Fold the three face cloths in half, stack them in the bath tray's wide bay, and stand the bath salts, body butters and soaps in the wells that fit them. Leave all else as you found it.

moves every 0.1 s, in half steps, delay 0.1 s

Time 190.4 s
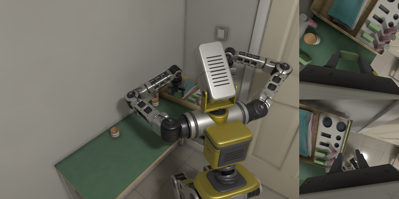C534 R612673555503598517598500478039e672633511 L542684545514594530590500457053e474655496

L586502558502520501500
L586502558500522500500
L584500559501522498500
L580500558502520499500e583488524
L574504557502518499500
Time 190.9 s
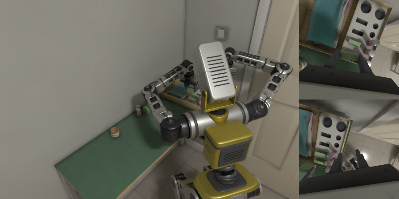C534 R612673555503598517598500478039e672633511 L563684559520594527581500442053e492654504

L567508553502514501500
L560516549502510501500
L548524539502508499500
L536532530501506498500
L520538520
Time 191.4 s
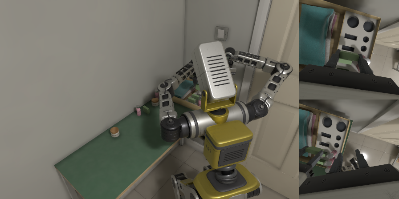C534 R612673555503598517598500478039e672633511 L579689571523594525574500433053e515653508

L508540508
L501534504
L499528502
L500518500
L498510499
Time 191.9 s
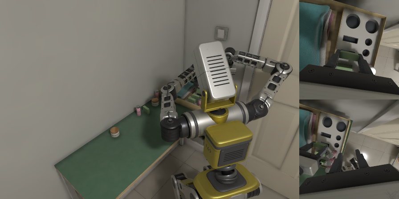C534 R612673555503598517598500478039e672633511 L581698573523594525574500433053e519658508

L498504499
hold
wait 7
L499502502
L498504506
L499508504
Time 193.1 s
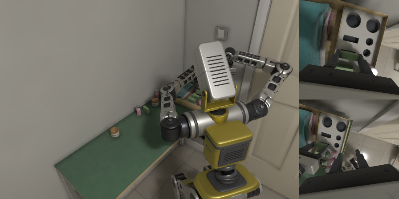C534 R612673555503598517598500478039e672633511 L580699573523594525574500433053e519659508

L499510502
L500510500
L500510500
L500510500
L500510500
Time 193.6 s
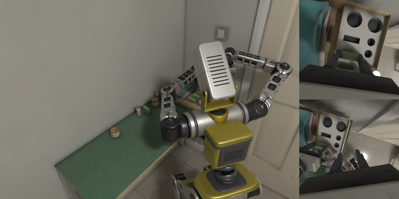C534 R612673555503598517598500478039e672633511 L580701574523594525574500433053e519660508

L500508500
L500508500
L500508500
L500508500
hold
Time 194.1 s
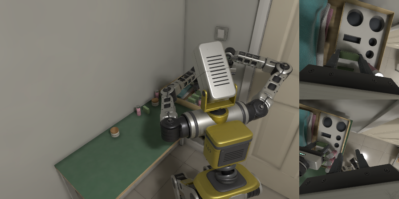C534 R612673555503598517598500478039e672633511 L580704574523594525574500433053e519661508

L500502500
hold
hold
L500500500500500500510
L500500500500500500508
hold
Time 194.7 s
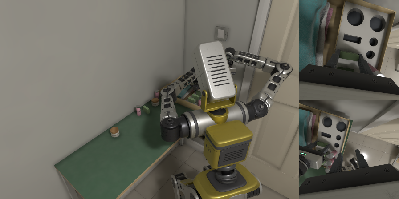C534 R612673555503598517598500478039e672633511 L580704574523594525574500433060e519662508

hold
L500498500
L499492498
L499486498
L497474497
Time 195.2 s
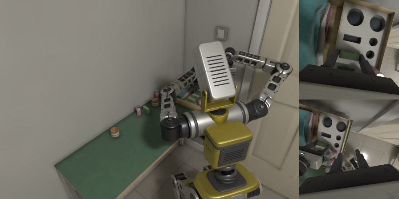C534 R612673555503598517598500478039e672633511 L580704574523594525574500433061e518661508

Re500500500 L495462495e494474500
L495460495
L495468497
L497482497
hold
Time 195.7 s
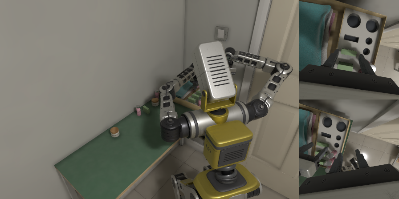C534 R612673555503598517598500478039e672633511 L579695573523594525574500433061e517656508

hold
hold
L497496497
L489488493
L478478488500496500500
L466472481500494500500
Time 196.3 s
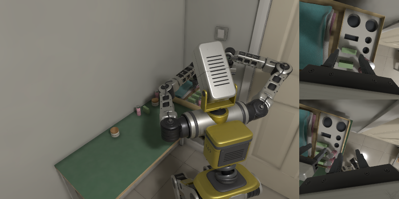C534 R612673555503598517598500478039e672633511 L578693572523594525574500433061e515656508

L454462471500494500500
L441456464500492500500
L429460455498488501500e423482486
L421466448495486503500e417480478
L415474445493486502500e418488474
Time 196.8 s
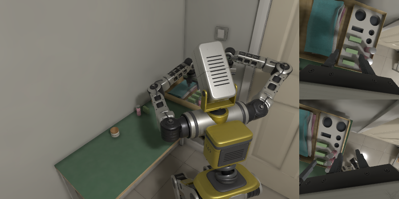C534 R612673555503598517598501478039e672633511 L564683564521594527579500439061e499652506

L413476444493484504500
L413482444493484504500
L413482444493486504500
L414486442493486504500
L414486440493484504500
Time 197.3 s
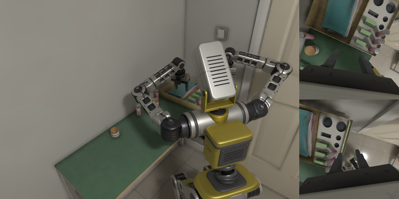C534 R612673555503598517598501478039e672633511 L541677548514596525587500450061e477651498

L415490436493484504500
L418490433493486504500e433484439
L421494430491486502500e434476429
L424494426491484502500e440486428
L427496425491484502500e448494429
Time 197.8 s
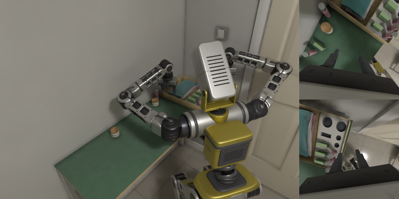C534 R612673555503598517598501478039e672633511 L519674531508597521593500463061e459648482

L429496425491484504500e451488421
L431496426491482502500e457490418
L434496427491484502500e463498420
L439498432491486502500e469510428
L443498440493488502500e475512431
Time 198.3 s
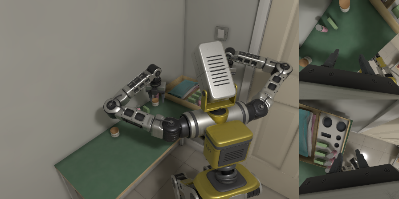C534 R612673555503598517598500478039e672633511 L498673509503599514598500479061e445647457

L450498447494488500500
L456498453496490501500
L463500459496492501500
L469500467496492501500
L476500473496494501500
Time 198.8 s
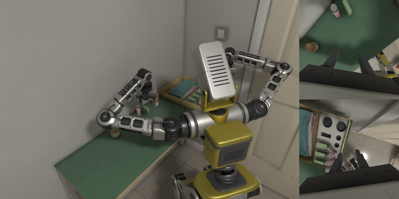C534 R612673555503598517598501478039e672633511 L487673497502599511599500487061e441650444

L481500478498496501500
L487500486
L492500492500498500500
L497500497
hold
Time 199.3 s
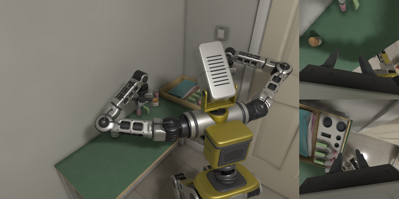C534 R612673555503598517598500478039e672633511 L483673492501600509600500491061e441651438

hold
B500500503
B500500512
B500500524
R498500501 L498500499 B500500537
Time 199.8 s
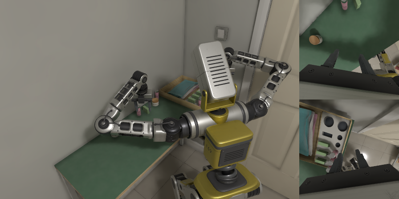C534 R610673556503598517598501481039e671633512 L481673490500600509600500494061e441651436

B500500548
B500500558
L499500497 B500500566
R498500499 B500500572
L501500498498498499500 B500500575
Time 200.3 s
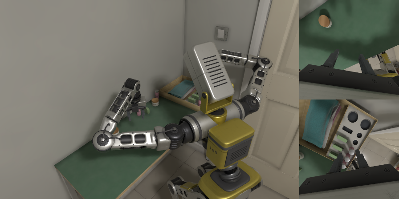C534 R584673562499598517600500501039e654633530 L472673469499600509599500515061e443651411

B500500576
B500500576
B500500572
B500500566
B500500559
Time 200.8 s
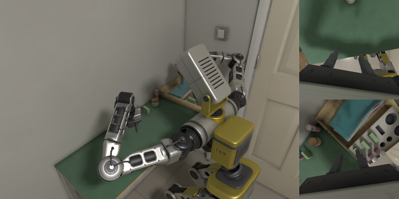C534 R545673559494598516595500531039e619633552 L466673438496600508590500544061e458651371

B500500550
L499500501 B500500538
R501500502 B500500526
B500500513
R504500502 L500500503498502501500
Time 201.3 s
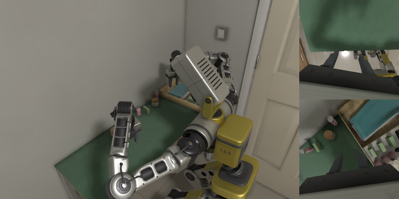C534 R530673555492598516590500543039e605633557 L467673425495600507583500555061e467651357

hold
L501500502500500500500
hold
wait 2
E491500
E467499
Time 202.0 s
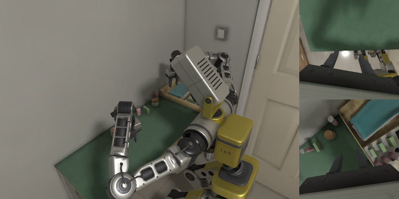C534 R530673555492598516590500543039e604633557 L467673425495600507584500555061e467651357

E434498
E401497
E378496
E369495
E377496
